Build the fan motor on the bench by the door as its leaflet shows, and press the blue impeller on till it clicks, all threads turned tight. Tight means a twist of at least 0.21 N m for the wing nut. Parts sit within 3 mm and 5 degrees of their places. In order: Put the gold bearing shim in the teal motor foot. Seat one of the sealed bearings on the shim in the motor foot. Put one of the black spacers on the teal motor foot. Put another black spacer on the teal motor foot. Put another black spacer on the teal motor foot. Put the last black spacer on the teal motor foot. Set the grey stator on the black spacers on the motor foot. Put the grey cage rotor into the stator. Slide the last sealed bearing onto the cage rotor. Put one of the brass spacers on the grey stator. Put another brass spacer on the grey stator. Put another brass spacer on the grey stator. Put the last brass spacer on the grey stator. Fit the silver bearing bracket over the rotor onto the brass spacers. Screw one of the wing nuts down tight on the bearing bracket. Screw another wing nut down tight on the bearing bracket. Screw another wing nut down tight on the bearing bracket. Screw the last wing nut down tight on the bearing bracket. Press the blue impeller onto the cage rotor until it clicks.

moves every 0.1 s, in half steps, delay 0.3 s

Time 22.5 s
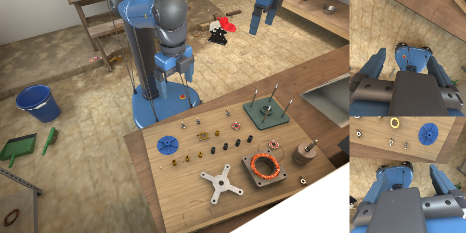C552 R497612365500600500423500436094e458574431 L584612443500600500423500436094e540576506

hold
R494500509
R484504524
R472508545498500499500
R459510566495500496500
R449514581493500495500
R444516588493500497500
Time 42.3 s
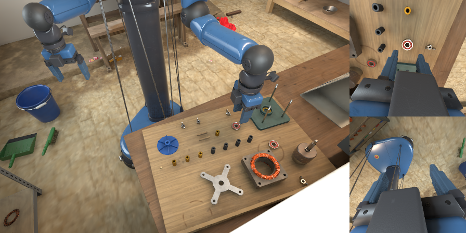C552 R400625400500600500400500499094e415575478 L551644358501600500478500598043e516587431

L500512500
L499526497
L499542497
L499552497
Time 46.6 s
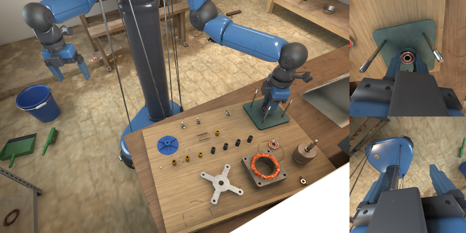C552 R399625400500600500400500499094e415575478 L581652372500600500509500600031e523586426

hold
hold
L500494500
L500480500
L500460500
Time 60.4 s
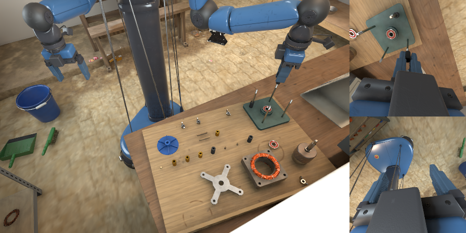C552 R400625400500600500400500499094e415575478 L589628385500600500530500595012e524586428

L500572500498500499500
L500570500
L500554500
L500534500
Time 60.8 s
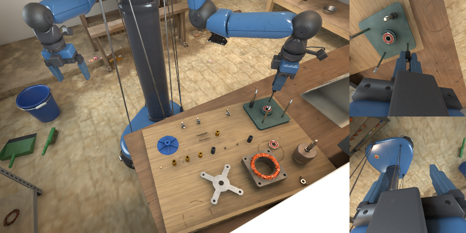C552 R400625400500600500400500499094e415575478 L588641385500600500530500595012e523586429

L500516500
hold
hold
L500502500500500500511
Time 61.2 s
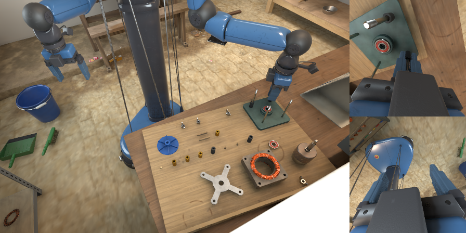C552 R400625400500600500400500499094e415575478 L588651385500600500530500595013e523586429

hold
hold
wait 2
L500500500
L500488500
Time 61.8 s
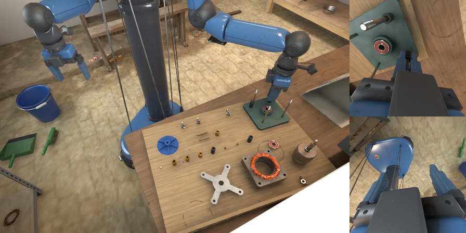C552 R400625400500600500400500499094e415575478 L588652385500600500530500595023e523586429

L499472502
L499450502
L500428500
L496416492
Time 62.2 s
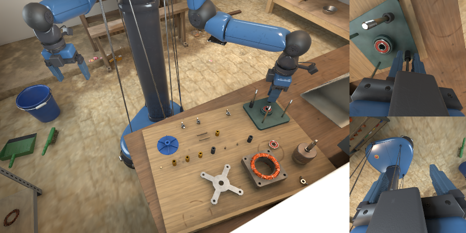C552 R400625400500600500400500499094e415575478 L589649385500600500530500595023e522586430

L486416481
L470438459
L451472429
L439496412
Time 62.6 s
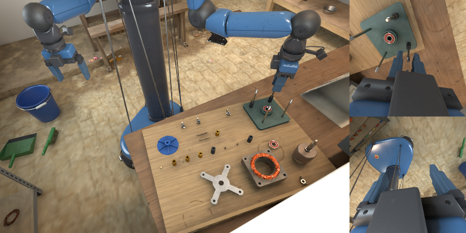C552 R400625400500600500400500499094e415575478 L587632383501600500530500595023e523586429

L436504408
L438512409
L440522410
L443538419
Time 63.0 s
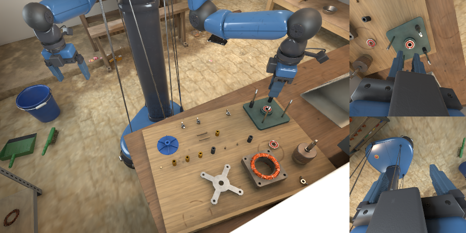C552 R400625400500600500400500499094e415575478 L575629366501600500530500595023e523586425

L449554428
L461554443
L473540461
L485526478
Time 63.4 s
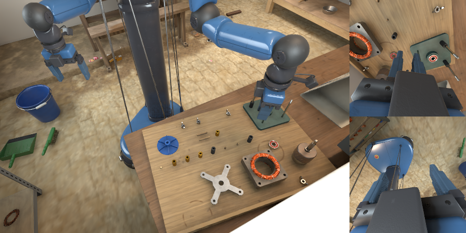C552 R400625400500600500400500499094e415575478 L563637348500600501530499595023e524584417

L494510491
hold
hold
hold
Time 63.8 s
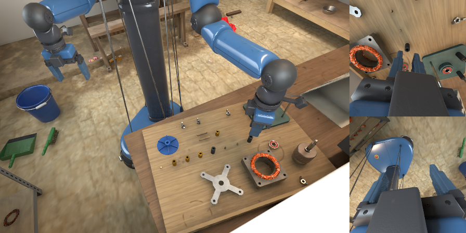C552 R400625400500600500400500499094e415575478 L559643342500600500530500595023e524584414

L500512500
L500524500
L500538500
L500546500
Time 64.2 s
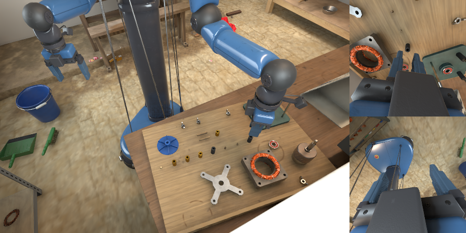C552 R400625400500600500400500499094e415575478 L559644342500600500530500595023e524584414

L500538500
L500524500500500500486
L500514500
hold
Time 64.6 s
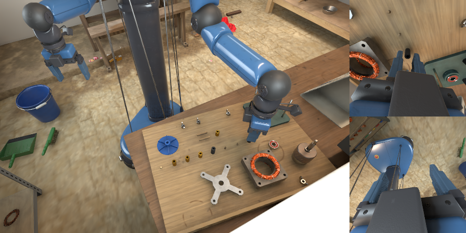C552 R400625400500600500400500499094e415575478 L559652342500600500530500595023e524584414

hold
hold
hold
L500500500500500500495
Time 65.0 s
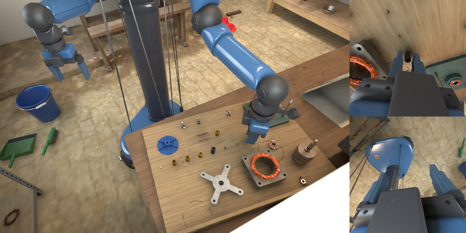C552 R400625400500600500400500499094e415575478 L559654342500600500530500595013e525583413

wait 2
L502484501
L502466504
L512444515
L523428527
L535422538
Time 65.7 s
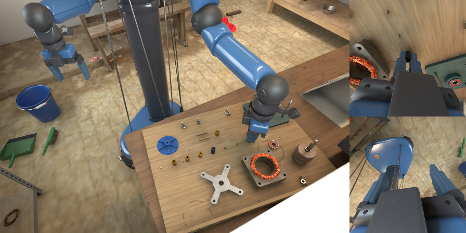C552 R400625400500600500400500499094e415575478 L559652342500600500530500595013e524584414

L543422548
L545430551
L543440548
L537462539
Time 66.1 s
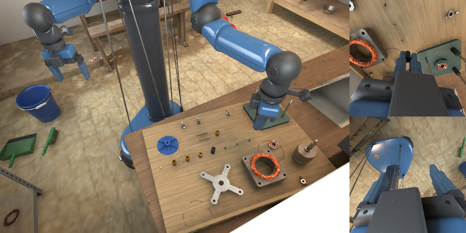C552 R400625400500600500400500499094e415575478 L565636349500600499530501595013e525585418

L527482528
L513494516
hold
hold
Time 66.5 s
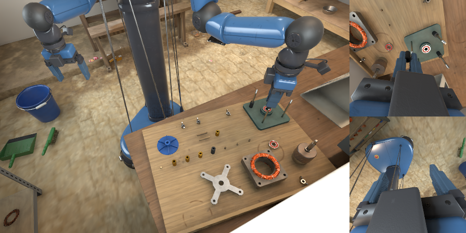C552 R400625400500600500400500499094e415575478 L573626358500600500530500596013e526585420

hold
L501512498
L501524498
L500528500
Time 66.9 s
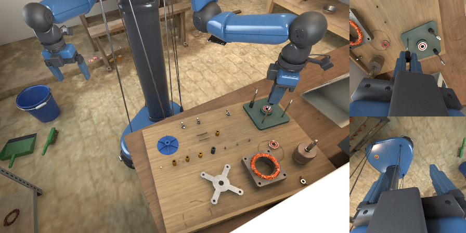C552 R400625400500600500400500499094e415575478 L574625359500600500530500595013e526585420

L500532500
L499548502
L499566502
L500574500
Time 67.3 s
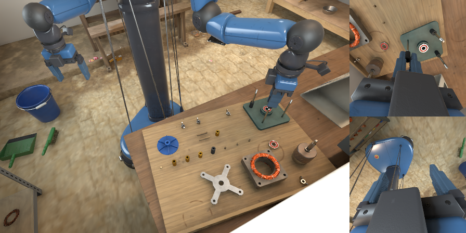C552 R400625400500600500400500499094e415575478 L575631359500600500530500595013e525585421

L501572498
L500554500
L500534500
L500516500
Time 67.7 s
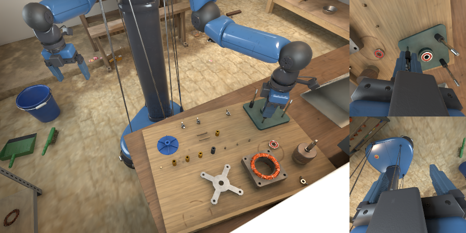C552 R400625400500600500400500499094e415575478 L574647359500600500530500595013e525585422

hold
hold
hold
L500502500500500500510
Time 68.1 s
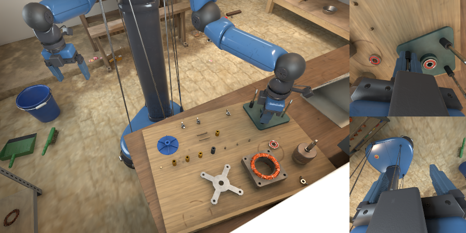C552 R399625400500600500400500499094e415575478 L574651359500600500530500596013e525585422

hold
hold
hold
L500498500
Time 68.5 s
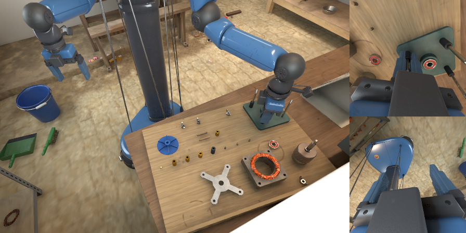C552 R400625400500600500400500499094e415575478 L574651359500600500530500596013e525585422

L500484500
L500468500
L500446500
L500430500
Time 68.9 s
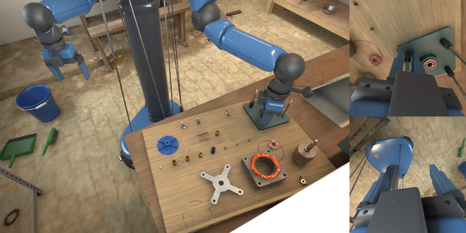C552 R400625400500600500400500499094e415575478 L574651359500600500530500595023e525585422

L498422499
L492424494502500501503
L461452479
L432486462
